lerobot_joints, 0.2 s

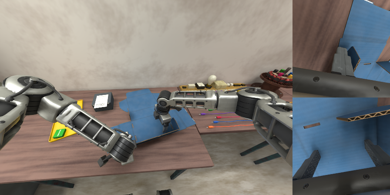R joints 68 30 -97 90 71 -73 -40, 434 -121 15, 0 -1 -100, -97 -23 0, 96. L joints 83 15 -128 122 43 -77 47, 309 74 26, 36 9 -93, 90 22 37, 0. Torso joints 440. Base. Camera 118 -7 538, 72 -6 -69, -9 -100 0
{"right_j1.pos": 68.5, "right_j2.pos": 30.5, "right_j3.pos": -96.9, "right_j4.pos": 89.7, "right_j5.pos": 70.7, "right_j6.pos": -72.9, "right_j7.pos": -40.0, "right_grip.pos": 87, "left_j1.pos": 82.7, "left_j2.pos": 14.6, "left_j3.pos": -128.3, "left_j4.pos": 122.4, "left_j5.pos": 43.1, "left_j6.pos": -77.1, "left_j7.pos": 47.5, "left_grip.pos": 0, "t1.pos": 440.2, "forward.pos": 0.0, "left.pos": 0.0, "turn_left.pos": 0.0}

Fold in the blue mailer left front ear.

{"right_j1.pos": 66.7, "right_j2.pos": 29.7, "right_j3.pos": -98.0, "right_j4.pos": 87.8, "right_j5.pos": 69.6, "right_j6.pos": -70.6, "right_j7.pos": -41.3, "right_grip.pos": 88, "left_j1.pos": 85.3, "left_j2.pos": 15.3, "left_j3.pos": -124.9, "left_j4.pos": 119.0, "left_j5.pos": 50.5, "left_j6.pos": -73.2, "left_j7.pos": 40.9, "left_grip.pos": 0, "t1.pos": 438.8, "forward.pos": 0.0, "left.pos": -0.1, "turn_left.pos": 0.0}
